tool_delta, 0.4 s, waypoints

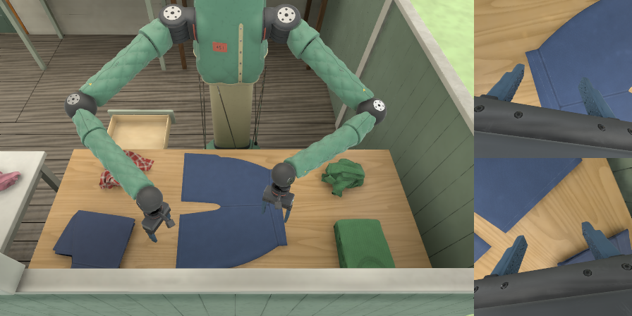R -291 1125 448, 1 99 -12, -42 -11 -90, 85. L 157 1115 506, -7 94 -32, -91 7 41, 84. Base. Camera 2116, 0 82 57, 100 -1 0

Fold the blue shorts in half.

R531520536504499484488 L493482536491490539489 B500500500
